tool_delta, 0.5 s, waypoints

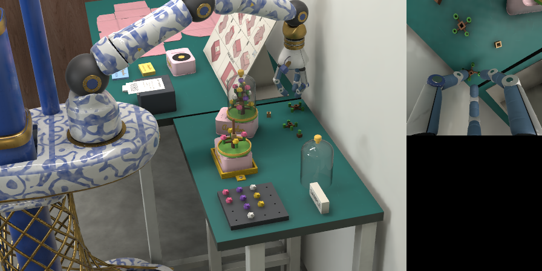R 218 984 1823, -2 100 0, -58 -1 81, 27, tips 0 -21 147, 19 10 147, -19 11 147. Base. Camera 1053, -3 53 85, 100 5 0

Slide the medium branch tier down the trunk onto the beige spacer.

R489503553500499497499t500500500i500500500m500500500
